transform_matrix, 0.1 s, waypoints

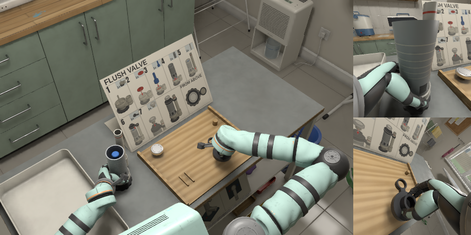R 405 -477 94, 0 0 -100, 60 -80 0, 31, tips 13 18 104, 21 61 106, 6 62 105. L 574 -153 48, 7 -68 -73, -99 -10 0, 63, tips 13 -2 105, 17 -77 105, 3 -77 105. Base. Camera -89 132 1129, 51 -42 -75, -63 -78 0
right matrix: 0.799 0.601 -0.005 0.405 0.601 -0.799 -0.002 -0.477 -0.005 -0.001 -1.000 0.094; gripper: 0.031; thumb: 0.013 0.018 0.104; index: 0.021 0.061 0.106; middle: 0.006 0.062 0.105
left matrix: 0.074 -0.995 0.073 0.574 -0.727 -0.104 -0.679 -0.153 0.683 -0.003 -0.731 0.048; gripper: 0.063; thumb: 0.013 -0.002 0.105; index: 0.017 -0.077 0.105; middle: 0.003 -0.077 0.105
base: 0.000 0.000 0.000

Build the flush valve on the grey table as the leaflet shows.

right matrix: 0.840 0.543 -0.004 0.443 0.543 -0.840 -0.001 -0.404 -0.004 -0.001 -1.000 0.133; gripper: 0.015; thumb: 0.014 0.031 0.101; index: 0.020 0.055 0.104; middle: 0.005 0.056 0.104
left matrix: 0.072 -0.995 0.067 0.574 -0.730 -0.098 -0.676 -0.152 0.680 0.000 -0.733 0.048; gripper: 0.048; thumb: 0.014 -0.023 0.104; index: 0.017 -0.063 0.105; middle: 0.004 -0.070 0.105
base: 0.000 0.001 0.000
